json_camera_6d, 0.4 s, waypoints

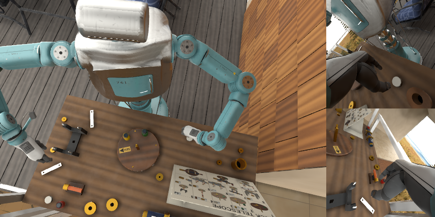R -497 194 870, -2 35 94, 59 76 -27, 27, tips 15 18 124, 15 76 125, 6 43 74. L 135 141 1061, -2 35 94, 86 48 -16, 30, tips 15 -16 124, 15 -78 125, 6 -43 74. Base. Camera 1122, 2 -34 -94
{"right": {"position": [-0.497, 0.194, 0.870], "rotation": [0.811, -0.544, 0.217, 0.585, 0.765, -0.271], "gripper": 0.027, "thumb": [0.015, 0.018, 0.124], "index": [0.015, 0.076, 0.125], "middle": [0.006, 0.043, 0.074]}, "left": {"position": [0.135, 0.141, 1.061], "rotation": [0.507, -0.804, 0.310, 0.862, 0.483, -0.156], "gripper": 0.030, "thumb": [0.015, -0.016, 0.124], "index": [0.015, -0.078, 0.125], "middle": [0.006, -0.043, 0.074]}, "base": [0.000, 0.000, 0.000]}

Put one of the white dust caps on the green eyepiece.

{"right": {"position": [-0.497, 0.194, 0.870], "rotation": [0.811, -0.544, 0.217, 0.585, 0.765, -0.270], "gripper": 0.027, "thumb": [0.015, 0.018, 0.124], "index": [0.015, 0.076, 0.125], "middle": [0.006, 0.043, 0.074]}, "left": {"position": [0.151, 0.149, 1.081], "rotation": [0.537, -0.787, 0.303, 0.844, 0.508, -0.174], "gripper": 0.030, "thumb": [0.015, -0.016, 0.124], "index": [0.015, -0.078, 0.125], "middle": [0.006, -0.043, 0.074]}, "base": [0.000, 0.000, 0.000]}
